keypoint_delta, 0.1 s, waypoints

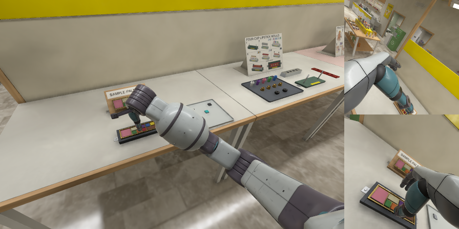R -174 497 538, -2 99 11, -41 -11 91, 68, tips 21 14 153, 30 102 155, 6 102 155. L -281 -15 328, 15 44 89, 99 0 -16, 119, tips 21 14 152, 30 -130 154, 6 -130 154. Head -23 40. Camera 565, 0 64 76, 100 0 0

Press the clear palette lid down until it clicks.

R506498501478508534469476532t500499500i500500500m500500500 L499500500501500499502499503t500500500i500500500m500500500 E497500
